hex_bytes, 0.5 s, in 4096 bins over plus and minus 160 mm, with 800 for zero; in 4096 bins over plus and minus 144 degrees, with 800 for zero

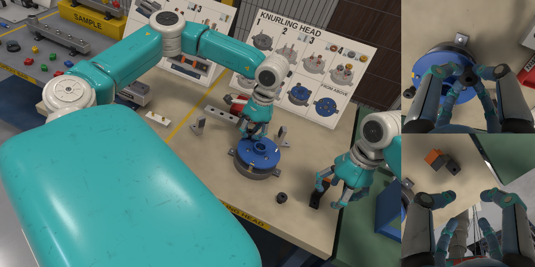R 391 547 372, 0 100 -1, -32 -1 -95, 50, tips 0 -32 123, 32 0 123, 0 31 123, -32 0 123. L 223 590 593, 0 100 0, -62 0 78, 21, tips 0 18 123, 17 0 123, 0 -17 123, -18 0 123. Base. Camera 681, 9 72 69, 99 -13 0

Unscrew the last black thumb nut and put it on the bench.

8008008008008008009988008008008008008008008008008008008007F980A8018007FE9BACB68008FF87294C8008A58006A38BB6988008BD800800800
